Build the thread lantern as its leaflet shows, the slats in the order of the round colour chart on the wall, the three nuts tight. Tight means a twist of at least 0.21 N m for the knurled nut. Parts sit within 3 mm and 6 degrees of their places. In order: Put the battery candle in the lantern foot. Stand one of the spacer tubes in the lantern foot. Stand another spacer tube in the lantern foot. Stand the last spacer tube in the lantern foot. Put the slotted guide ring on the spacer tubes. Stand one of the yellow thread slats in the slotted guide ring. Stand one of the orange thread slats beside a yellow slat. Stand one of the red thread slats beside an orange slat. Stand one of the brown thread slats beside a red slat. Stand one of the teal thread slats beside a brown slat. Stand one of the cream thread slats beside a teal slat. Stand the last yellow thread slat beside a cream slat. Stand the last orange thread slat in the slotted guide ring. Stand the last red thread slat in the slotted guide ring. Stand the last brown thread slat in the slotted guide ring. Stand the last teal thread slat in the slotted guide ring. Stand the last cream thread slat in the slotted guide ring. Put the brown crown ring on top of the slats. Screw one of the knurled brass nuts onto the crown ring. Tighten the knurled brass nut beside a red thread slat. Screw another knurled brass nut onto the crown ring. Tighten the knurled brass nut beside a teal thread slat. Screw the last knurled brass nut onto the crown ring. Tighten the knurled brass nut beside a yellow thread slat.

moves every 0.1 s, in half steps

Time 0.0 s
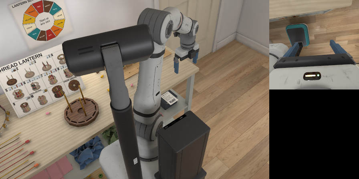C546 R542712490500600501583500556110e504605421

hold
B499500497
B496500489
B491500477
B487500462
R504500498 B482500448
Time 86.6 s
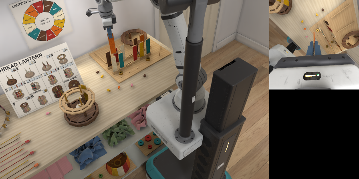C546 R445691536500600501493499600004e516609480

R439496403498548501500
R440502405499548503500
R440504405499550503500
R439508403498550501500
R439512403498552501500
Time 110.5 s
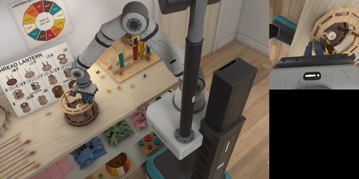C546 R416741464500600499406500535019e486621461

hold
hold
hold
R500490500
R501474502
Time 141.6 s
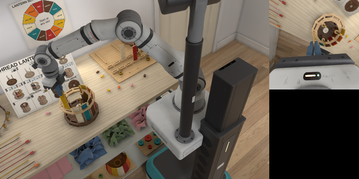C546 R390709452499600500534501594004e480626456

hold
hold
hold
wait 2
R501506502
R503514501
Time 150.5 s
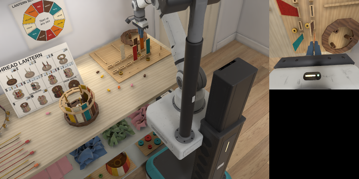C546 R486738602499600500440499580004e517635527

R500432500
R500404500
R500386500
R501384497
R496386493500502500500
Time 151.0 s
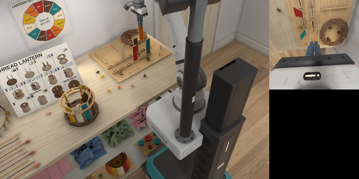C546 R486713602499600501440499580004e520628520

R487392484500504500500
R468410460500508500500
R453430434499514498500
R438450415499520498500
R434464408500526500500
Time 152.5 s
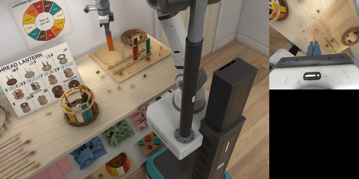C546 R441691541500600501503499600004e513611485

R431500405501530502500
R431500405498530501500
R431500405498530501500
R431500405498532501500
R430498403499532503500
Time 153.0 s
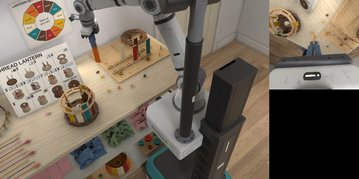C546 R424690517500600500529500596004e507612477

R429498406498530501500
R431500405500530500500
R431502405500530500500
R430500403499532503500
R431502405499532503500
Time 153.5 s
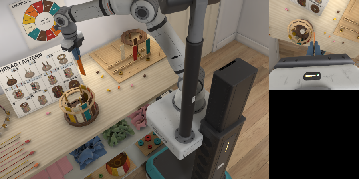C546 R407690493499600500554500584004e497615471

R431504405498532501500
R431508405500530500500
R429512406500528500500
R432518407498526501500
R433530411498520501500
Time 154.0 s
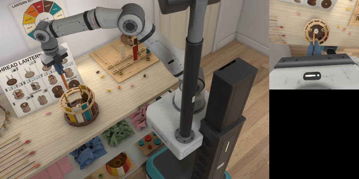C546 R389693469500600500573500569004e483623463

R439542417499516503500
R457558439
R475566465498504501500
R492560488
R498546496
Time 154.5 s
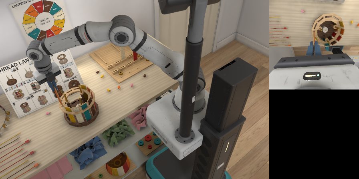C546 R381708458500600499577501564004e473632458

R502524499
R503510501
hold
hold
hold
R502506499
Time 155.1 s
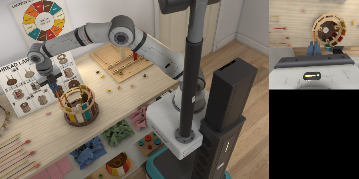C546 R382710458499600499576501564004e473632458

R501514497
R501520497
R500524500
R500536500
R500552500
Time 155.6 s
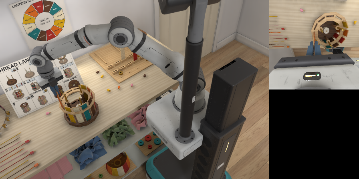C546 R382715458500600499576501564004e472633458

R500568500
R500578500
R500576500
R502566499
R502548499
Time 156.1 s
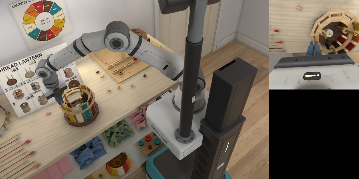C546 R381733458500600500577501564004e467638458

R502534499
R500524500
R500522500
R500514500
hold
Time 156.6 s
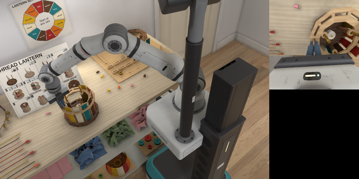C546 R382739458499600500577501564004e465641458

hold
R500502500500500500522
hold
hold
hold
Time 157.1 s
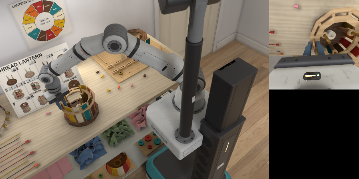C546 R381740458499600500577501564023e465641458

hold
hold
R500490500
R500474500
R505450504
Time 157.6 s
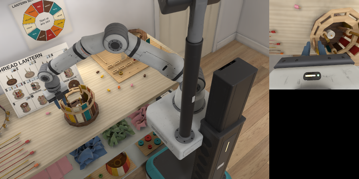C546 R381737458499600500577501564026e466640458

R511430512
R526424534500494500500
R549434560500484500500
R567454582500474500500
R574470590500466500500
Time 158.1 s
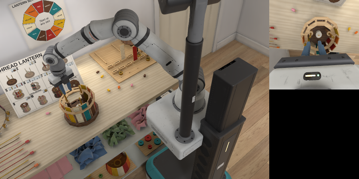C546 R392721471499600499568501573026e477629463

R575482592501462497500
R576488594501460497500
R576494596502460499500
R578496595500460500500
R578498595500460500500
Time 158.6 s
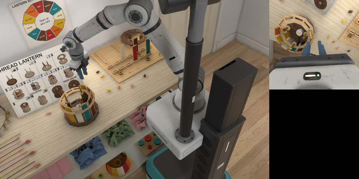C546 R411719495499600499539501592026e490619472

R578498595502460499500
R576500596502460499500
R576500594501460497500
R576500594501462497500
R577498593502462499500
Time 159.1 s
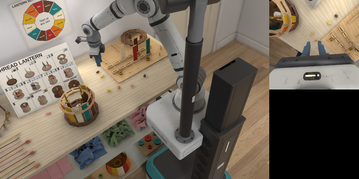C546 R430719519499600500506500600026e501615480

R578498595500462500500
R578498595500460500500
R576500596502460499500
R576500594502460499500
R576500594502460499500
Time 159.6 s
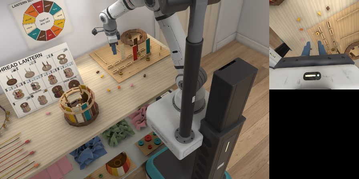C546 R449719542499600500472500596026e509614488

R576502594500460500500
R576504596502462499500
R576508596502464499500
R575516592502470499500
R569530586500478500500
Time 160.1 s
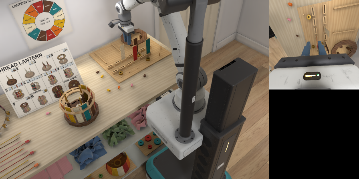C546 R468722566499600500445499583026e515616499

R556538568502486499500
R532542540502492499500
R512532514
hold
R501502502
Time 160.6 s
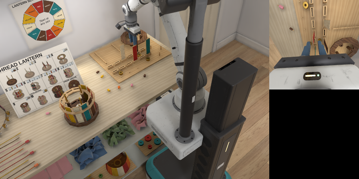C546 R474729573499600500441499580026e515620507

hold
hold
R500512500
R502524499
R502538499
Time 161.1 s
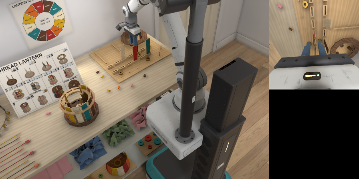C546 R474732574499600500441499580026e515621508

R500542500
R500538500
R499530498
R501516497
hold
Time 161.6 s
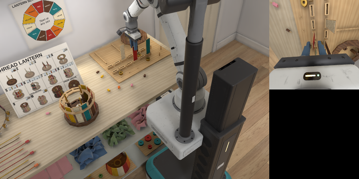C546 R474740573499600500441499581026e513623511

hold
R501500502500500500474
hold
R500500500
hold
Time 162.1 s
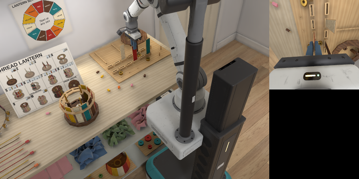C546 R474740574499600500441499581005e513624511

hold
hold
R500496500
R500482500
R500462500
R500428500
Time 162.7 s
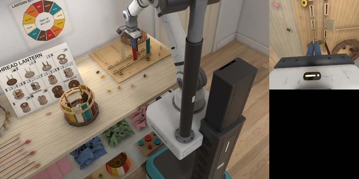C546 R474736574499600500441499581004e513622510

R499402498
R495384494499498498500
R485384485499496498500
R469394466500488500500
R454406450500482500500
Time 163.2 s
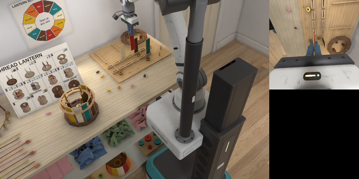C546 R471710570499600500438499578004e518615499

R439422435500474500500
R430438426498470501500
R425452420498468501500
R423462416500470500500
R420472415500470500500
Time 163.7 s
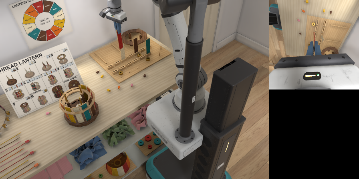C546 R454695552499600501421499561004e517611487

R419478413498470501500
R419484413498470501500
R418488412500472500500
R417492410500474500500
R417494410498474501500
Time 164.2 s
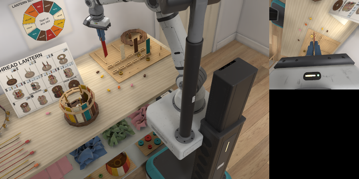C546 R434691529500600501408499539004e510611480

R418498412498474501500
R418500412498474501500
R417500410500474500500
R418500412500474500500
R417500413498474501500
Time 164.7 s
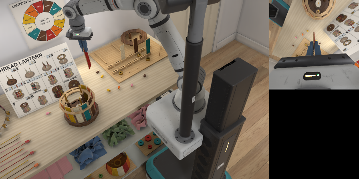C546 R413690507500600500401500517004e499615475

R418502412498474501500
R417504410498474501500
R417506410500474500500
R418510412500476500500
R419518413498476501500
